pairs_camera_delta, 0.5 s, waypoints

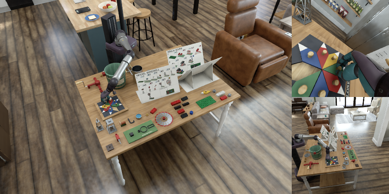R -390 48 2074, 4 68 73, -93 30 -23, 6, tips 15 36 124, 24 58 125, 7 56 125, -10 40 63, -21 39 57. Base. Camera 1556, -5 -69 -72

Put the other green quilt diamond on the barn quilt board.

position x=+0 y=-2 z=-2 rotation rx=+0.3 ry=-0.2 rz=+0.2 grip=+12 thumb thumb_x=+0 thumb_y=-8 thumb_z=+0 index index_x=+0 index_y=+8 index_z=+0 middle middle_x=+0 middle_y=+9 middle_z=+0 ring ring_x=+0 ring_y=+0 ring_z=+0 little little_x=+0 little_y=+0 little_z=+0 | base forward=+0 left=+0 turn_left=+0.0
